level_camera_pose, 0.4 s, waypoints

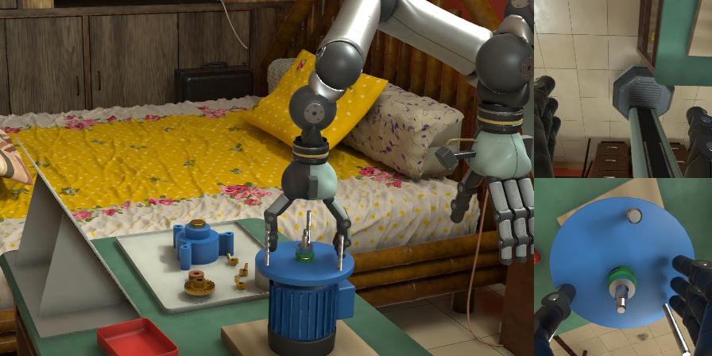R 80 566 1390, -1 100 0, 100 1 7, 97, tips 0 -58 145, 23 56 146, 0 56 146, -23 56 146. L 316 442 1146, 0 100 0, -37 0 93, 126, tips 0 76 145, 23 -74 147, 0 -74 147, -23 -74 147. Base. Camera 781, 1 31 95, 100 -2 0
R520641597499600500600501507097t500500500i500500500m500500500r500500500 L579611537500600500463500593126t500500500i500500500m500500500r500500500 B500500500

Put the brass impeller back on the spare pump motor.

R520639597499600500600501507099t500499500i500502500m500502500r500501500
